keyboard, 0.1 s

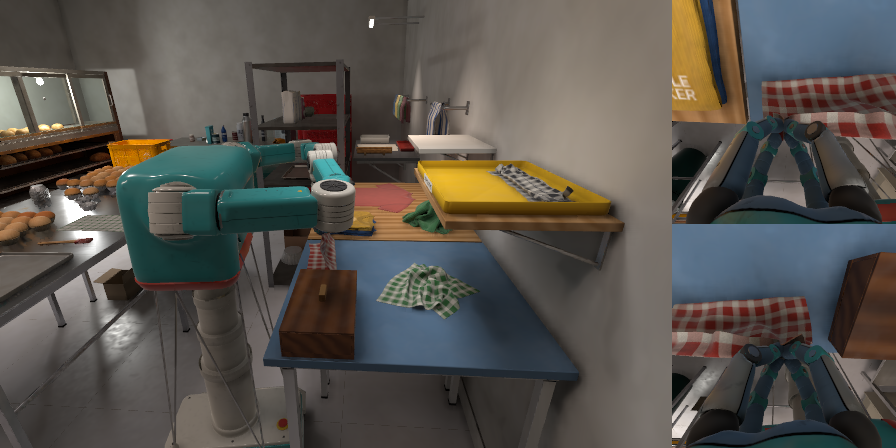R -49 418 979, 0 100 -1, -73 -1 -69, 4, tips 0 -8 123, 6 0 122, 0 10 123, -8 0 124. L -41 424 1151, -1 100 0, 69 1 -73, 2, tips 0 7 124, 8 0 124, 0 -9 123, -8 0 124. Base. Camera 567, -1 38 93, 100 2 0

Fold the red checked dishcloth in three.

R> a6 f6 x4 L> a6 f6 w1 x2
